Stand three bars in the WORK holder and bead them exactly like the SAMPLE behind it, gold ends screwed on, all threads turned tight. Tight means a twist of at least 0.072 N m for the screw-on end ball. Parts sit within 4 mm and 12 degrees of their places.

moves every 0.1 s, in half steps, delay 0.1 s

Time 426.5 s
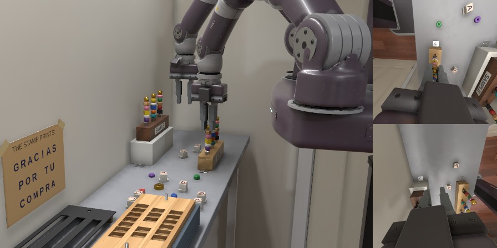C514 R501574611500600500599500484026e538470575 L518584554500600501411500547015e539483503

L502498498500604500500
L502498498502606500500
L502498498502606500500
L502498498502604500500
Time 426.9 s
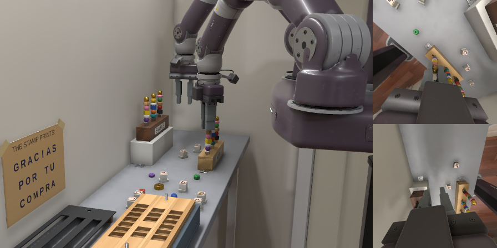C514 R501575611500600500599500484026e538470575 L518584554500600500472500596015e539483503

L502498498502604500500
L502498498502604500500
L504498497500604500500
L504498497500606502500
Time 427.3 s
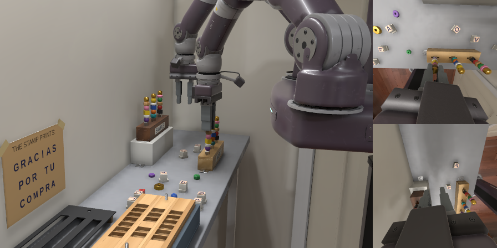C514 R501575611500600500599500484026e538470575 L518584554501600500549499587015e539483503

L502498498502606500500
L502498498502604500500
L502498498502604500500
L502498498502604500500
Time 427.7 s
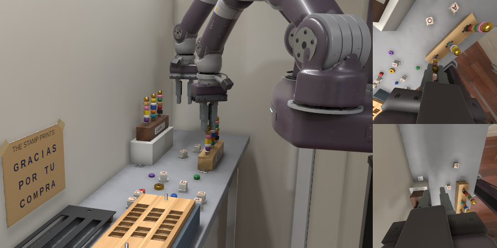C514 R501574611500600500599500484026e538470575 L518584554500600500597500525015e539483503

L502498498500600500500
L502498498500584500500
L504498497502566500500
L503498495502556500500
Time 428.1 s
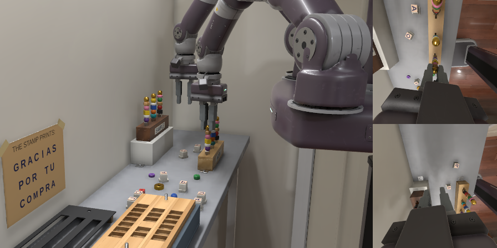C514 R501575611500600500599500484026e538470575 L518584554500600499589500454015e539484503

L501498496500554500500
L502498498500554500500
L502498498500554500500
L502498498500554500500
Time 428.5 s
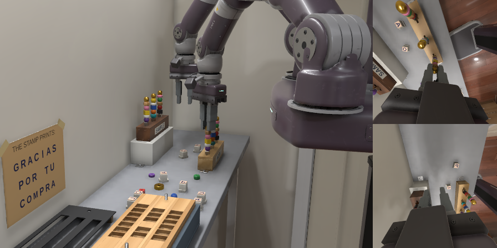C514 R501575611500600500599500484026e538470575 L518584554500600500557500418015e539483503

L502498498500554500500
L502498498500554500500
L502498498500554500500
L501498496502554500500
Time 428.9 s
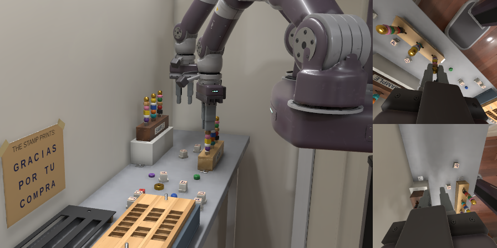C514 R501574611500600500599500484026e538470575 L518584554500600499519499402015e539484503

L501498496502550500500
L502498498500538500500
L502498498500526500500
L502498498500520500500
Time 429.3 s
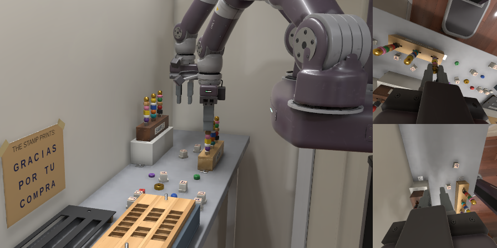C514 R501574611500600500599500484026e538470575 L518584554500600500488500401015e539483503

L502498498500518500500
L502498498500518500500
L502498498500518500500
L500498498500518500500
